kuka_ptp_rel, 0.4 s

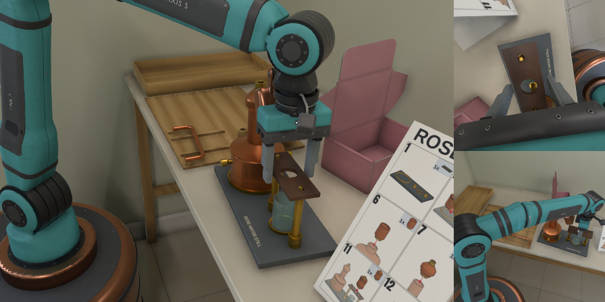R joints 39 7 97 0 76 -131, 578 -418 134, 0 0 -100, -100 -3 0, 66. Camera 324 -1004 531, 21 84 -49, 97 -23 2

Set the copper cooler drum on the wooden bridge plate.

PTP_REL {A1 -0.70, A2 -0.83, A3 -5.31, A4 -0.01, A5 6.21, A6 3.20}
